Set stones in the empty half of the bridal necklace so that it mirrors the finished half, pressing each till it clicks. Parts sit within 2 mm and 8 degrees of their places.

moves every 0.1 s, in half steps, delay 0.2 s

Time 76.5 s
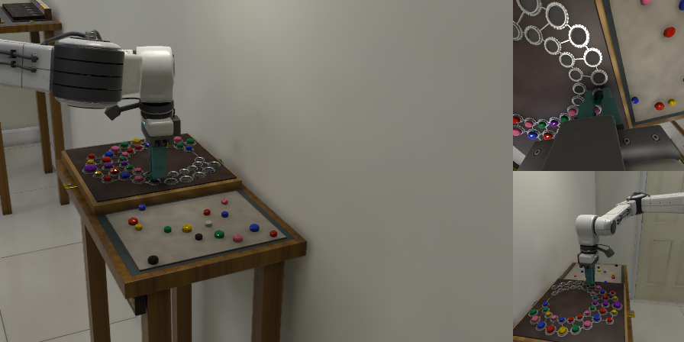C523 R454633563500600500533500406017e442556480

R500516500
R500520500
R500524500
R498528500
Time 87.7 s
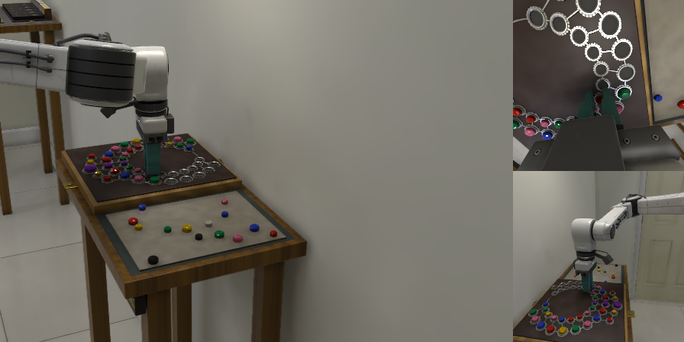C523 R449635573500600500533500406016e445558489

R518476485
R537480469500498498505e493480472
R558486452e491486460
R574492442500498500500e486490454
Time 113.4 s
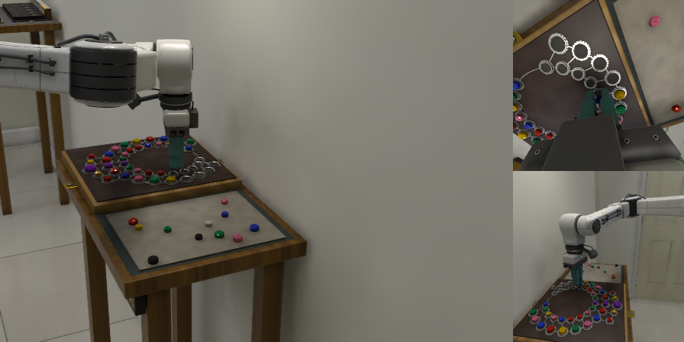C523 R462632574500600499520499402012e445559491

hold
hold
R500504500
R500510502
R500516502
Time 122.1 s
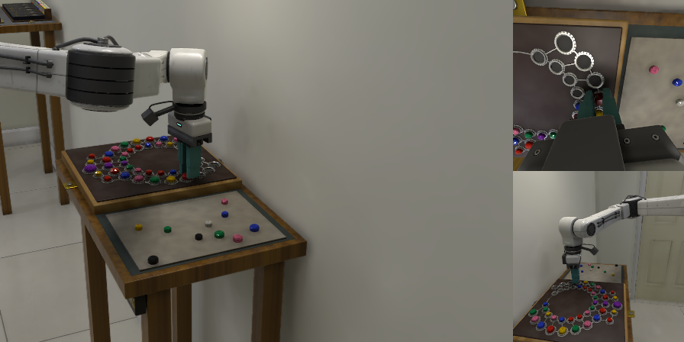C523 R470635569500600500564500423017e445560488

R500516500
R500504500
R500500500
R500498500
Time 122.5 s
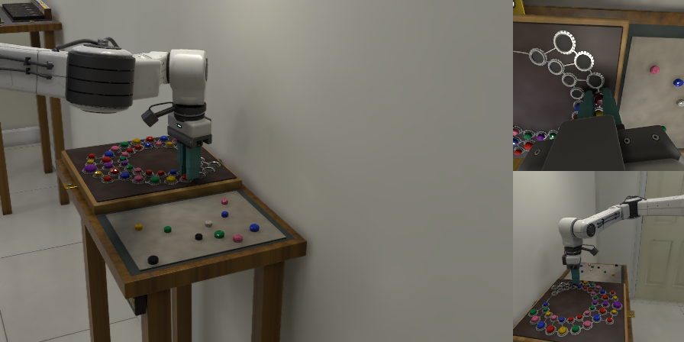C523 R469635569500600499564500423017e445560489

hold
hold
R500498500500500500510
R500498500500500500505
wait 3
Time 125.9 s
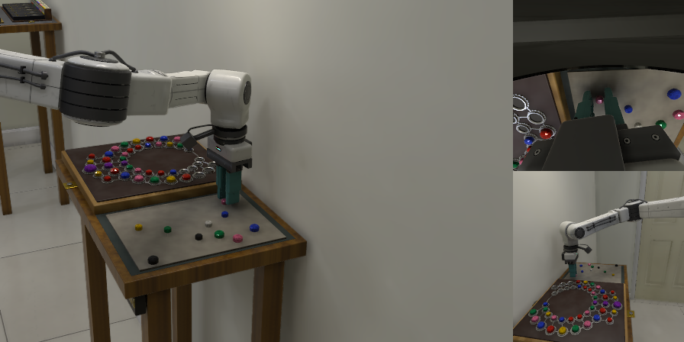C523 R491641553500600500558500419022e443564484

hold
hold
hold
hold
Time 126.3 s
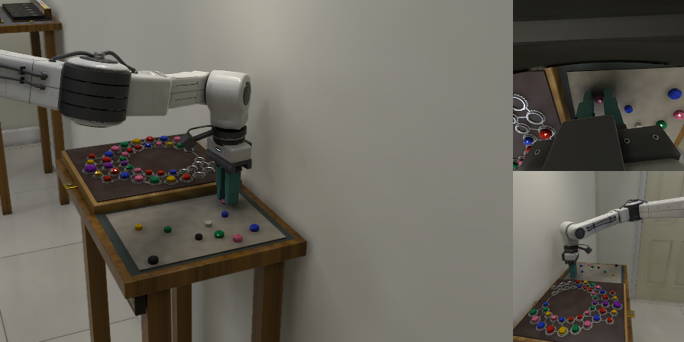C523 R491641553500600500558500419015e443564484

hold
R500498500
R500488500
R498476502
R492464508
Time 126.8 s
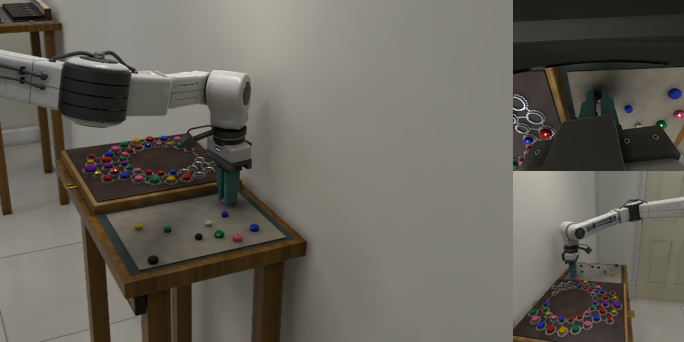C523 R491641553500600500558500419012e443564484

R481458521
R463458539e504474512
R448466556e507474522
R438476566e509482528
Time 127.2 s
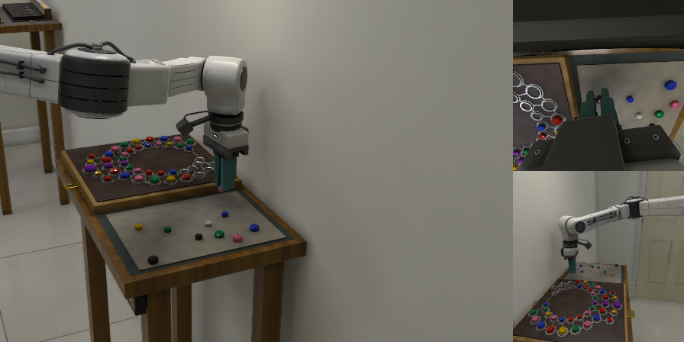C523 R488634556500600500558500419012e443561484

R436484566e507490534
R440492564e509500536
R446500558e507502536
R455512545e507504530
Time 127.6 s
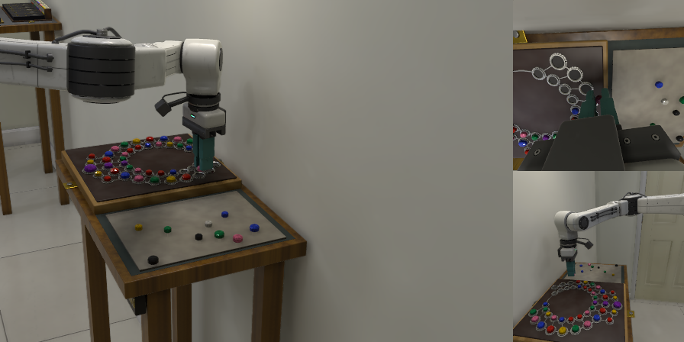C523 R474629571501600500558499419012e445557491

R469516529e503512520
R484516515e504512510
R496510506
R500506502
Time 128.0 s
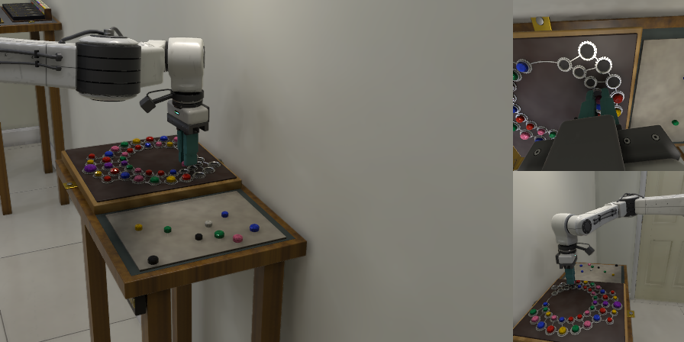C523 R467632578500600500558500419012e446558495

hold
hold
hold
R500504498
R500510498
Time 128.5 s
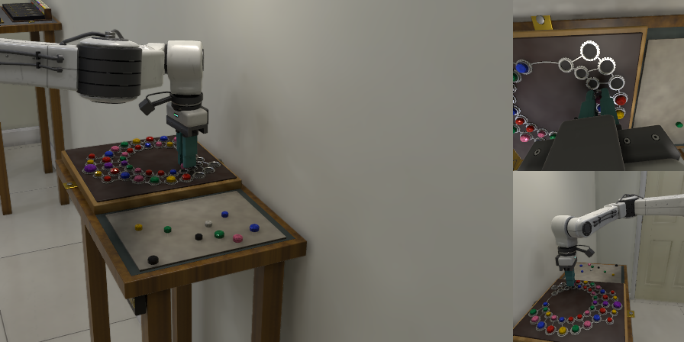C523 R467633578500600500558500419012e446559496

R500518500
R498522500
R498524500
R500530500
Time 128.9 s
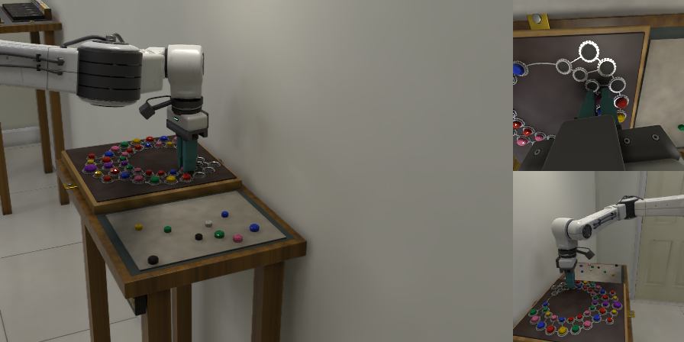C523 R467635578500600500558500419012e446560496

R500518500
R500504500
R500500500
hold
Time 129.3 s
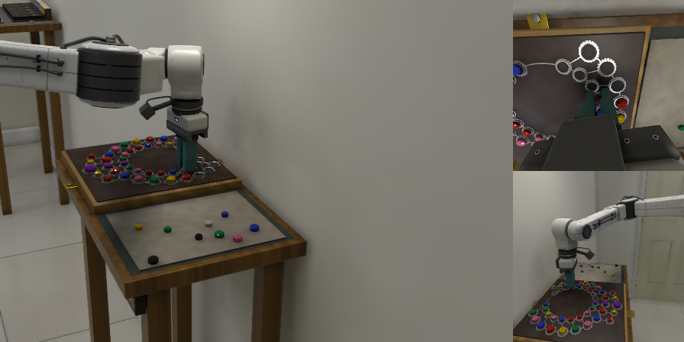C523 R467635578500600500558500419012e446561497

hold
R500500500500500500510
R500498500500500500504
hold
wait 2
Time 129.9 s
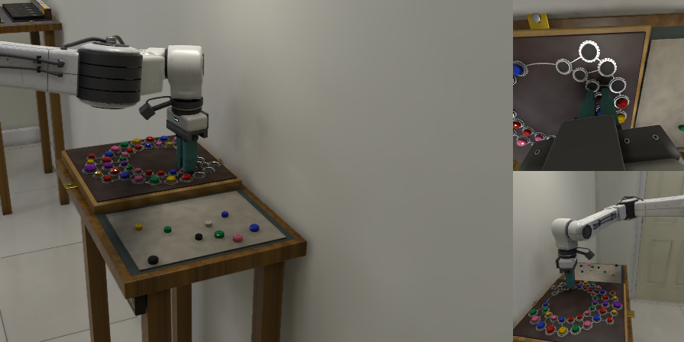C523 R467635578500600500558500419020e446561496

R500486500
R502474496
R515470477e497474480
R531474457500500500510
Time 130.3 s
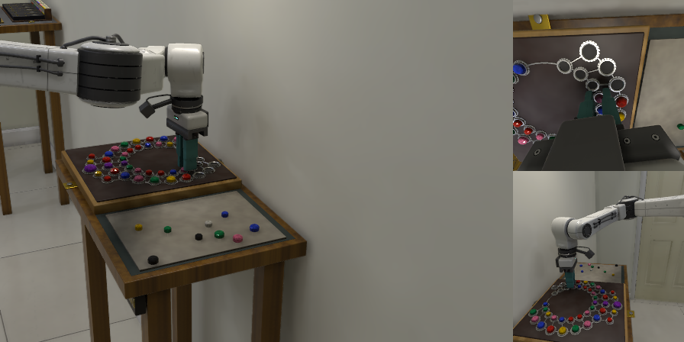C523 R467633578500600500558500419016e446561496

R548480434
R559488420
R565496412e486494446
R565502412e486496452
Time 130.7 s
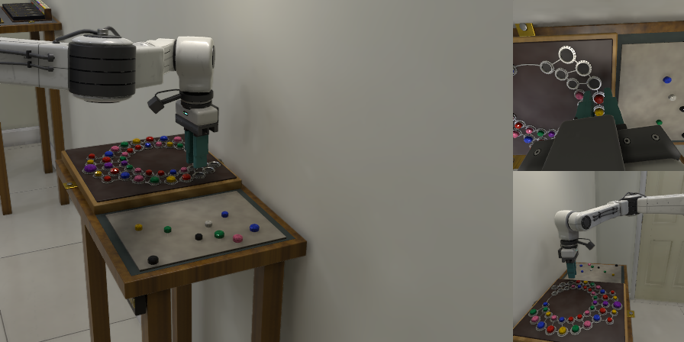C523 R475629568500600500558500419025e445557490

R567504412e487502456
R565508412e487506462
R565510412e491506470
R563516414e489510474
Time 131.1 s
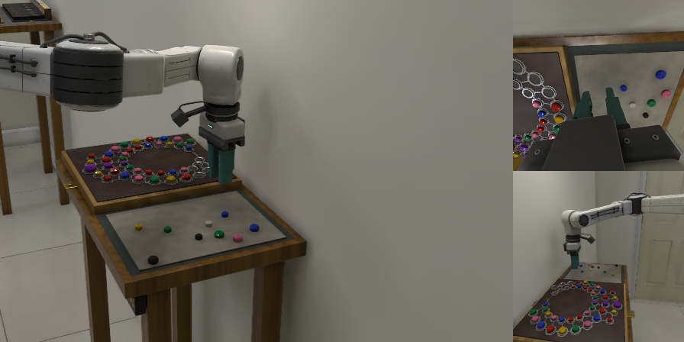C523 R489629550500600500558500419026e442557480

R559520420e491514480
R554524428e496514490
R540530447
R525530467
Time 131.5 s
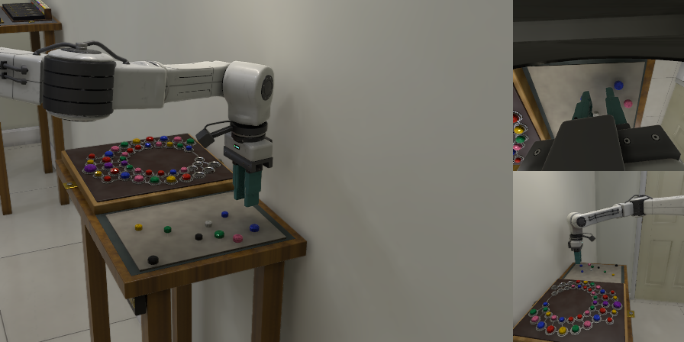C523 R502633532500600500558500419026e440559474

R510526486
R504514496
hold
hold
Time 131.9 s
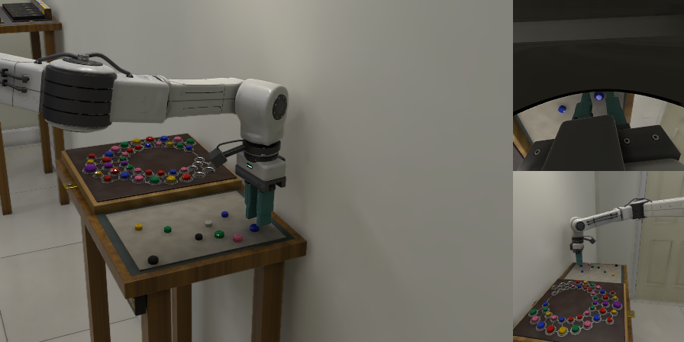C523 R507638526500600500558500419026e440562474

hold
R500506500
R500514500
R498514502
hold
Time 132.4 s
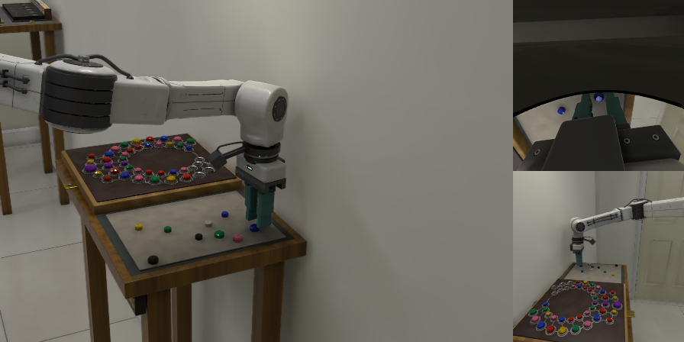C523 R507639526500600500558500419026e440563474

R500502500
hold
R500500500500500500474
hold
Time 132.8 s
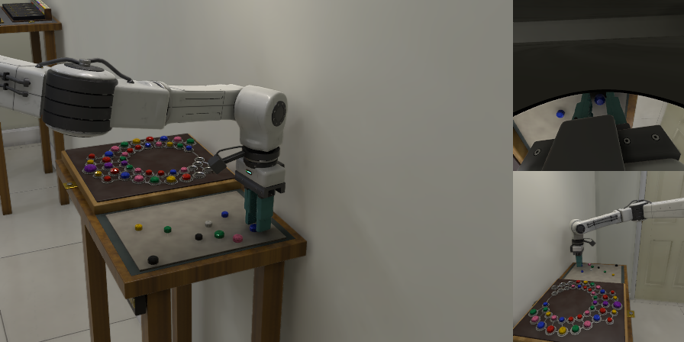C523 R507641526500600500558500419026e440565474

hold
hold
hold
hold
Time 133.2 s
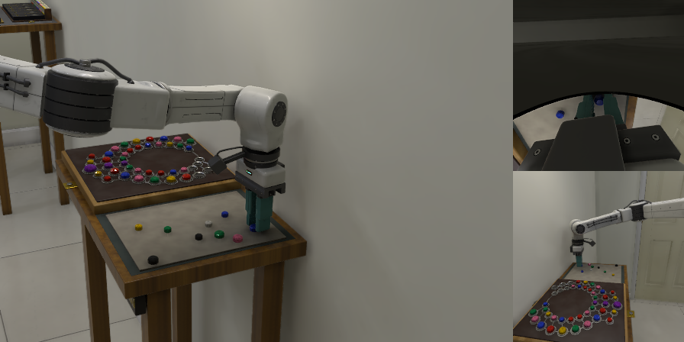C523 R507641526500600500558500419018e440565474

R500494500
R500482500
R494470506
R487462518
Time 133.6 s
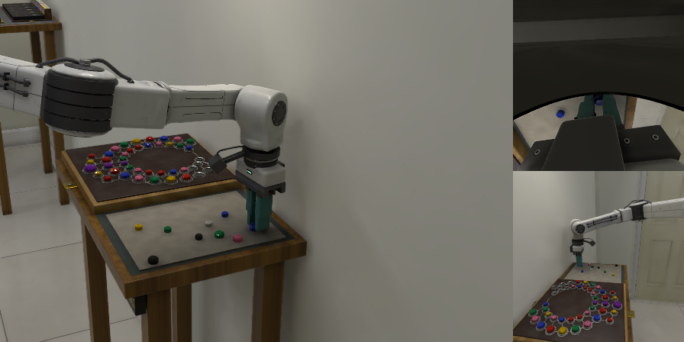C523 R507641526500600500558500419017e440564474

R473462539e504474506
R462468561e506476512
R452474576e511478520
R449484580
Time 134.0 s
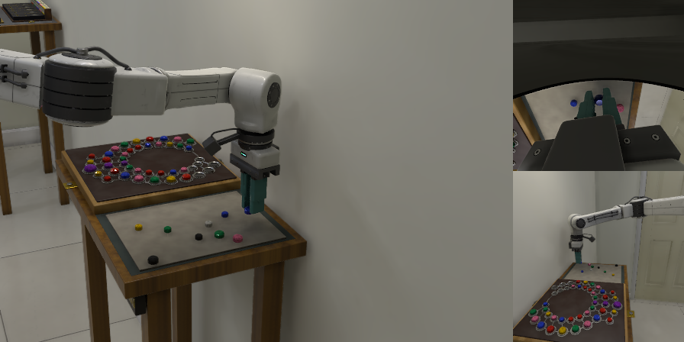C523 R503633532500600500558500419017e440561474

R449482582
R447492584
R449494582e511496536
R449496582e511494542
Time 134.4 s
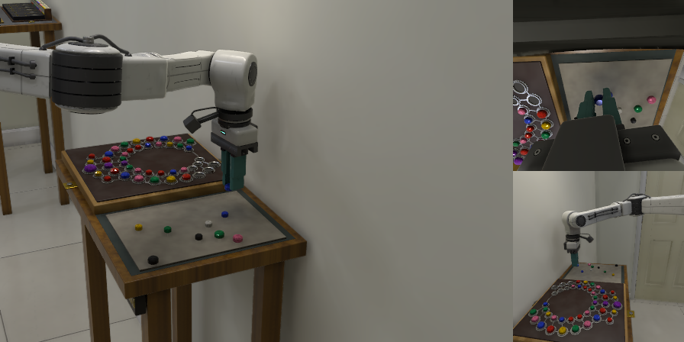C523 R492630549500600500558499419017e442557479

R451500580e511498544
R452504574e512504546
R460506561e509504540
R469512545
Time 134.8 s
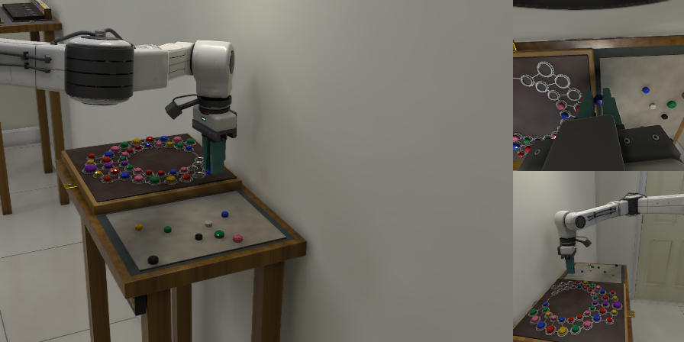C523 R482629566500600500558500419017e444557488

R481514529
R492512512
R498510502
hold
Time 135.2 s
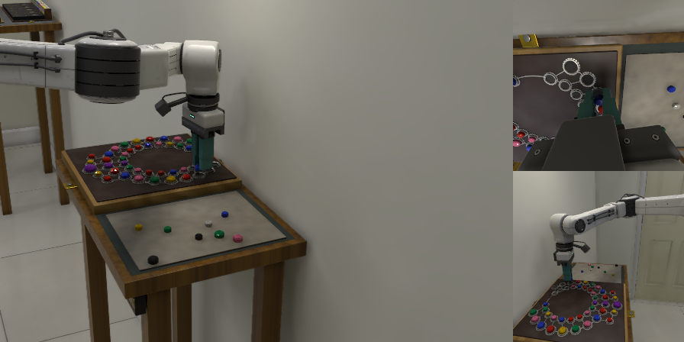C523 R476632574500600500558500419017e446558494

R500500500
hold
hold
R500504500
R500510500
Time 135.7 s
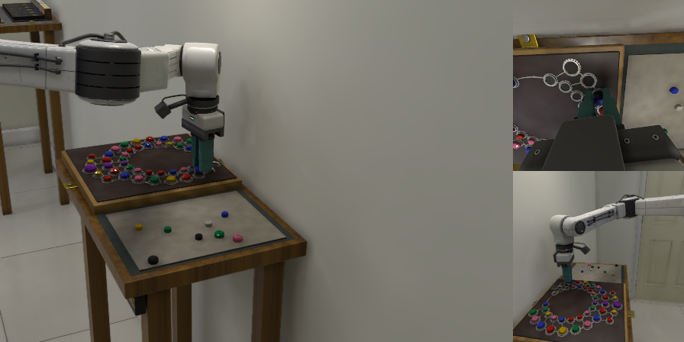C523 R476633574500600500558500419017e446559495

R500516500
R500520500
R500524500
R500528500
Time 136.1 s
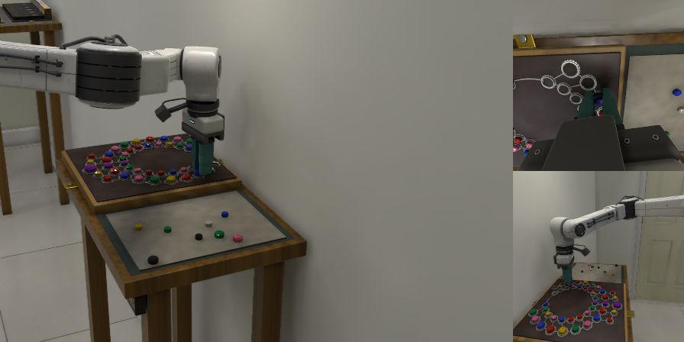C523 R476635574500600500558500419017e446561495

R500516500
R500504500e500498498
R500500500e500494498
R500498500
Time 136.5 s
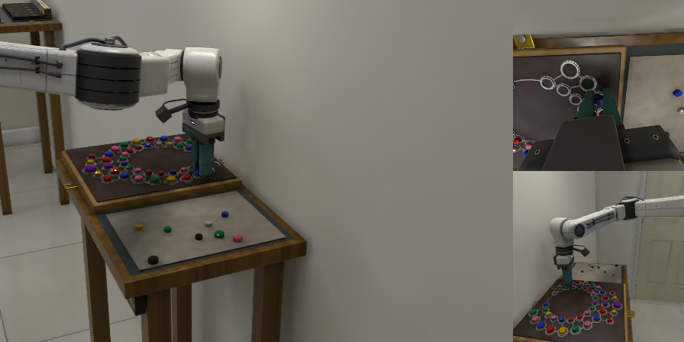C523 R476635574500600500558500419017e446561495

hold
hold
R500498500500500500510
R500498500500500500505
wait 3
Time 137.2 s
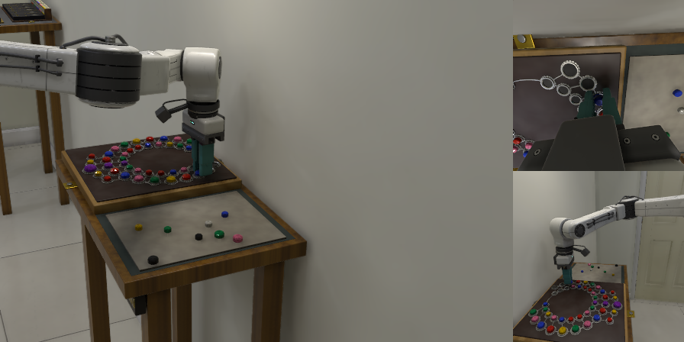C523 R476635574500600500558500419019e446561495

hold
hold
hold
R500492500
R500478500
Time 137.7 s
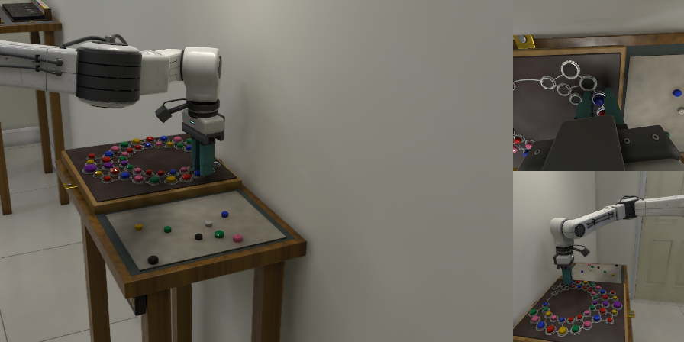C523 R476635574500600500558500419022e446561495

R494470488
R485472468
R474478447
R466486427
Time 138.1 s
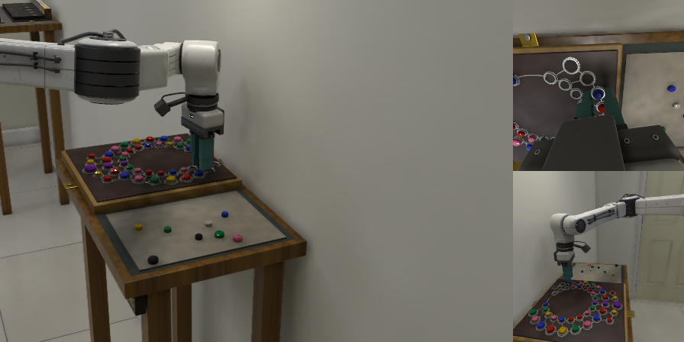C523 R475630571500600500558500419022e445558492

R459492415
R457498413e469484413
R457502413e465482417
R457506413e459490413
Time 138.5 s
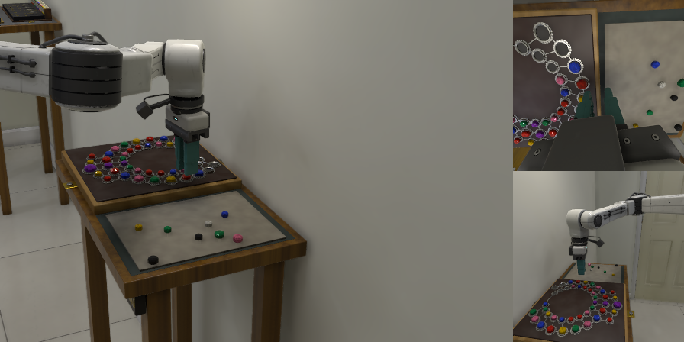C523 R468628557500600500558500419022e442557479

R459510413e455498417
R459516413e451502422
R459518417e450506428
R464522425e450508432
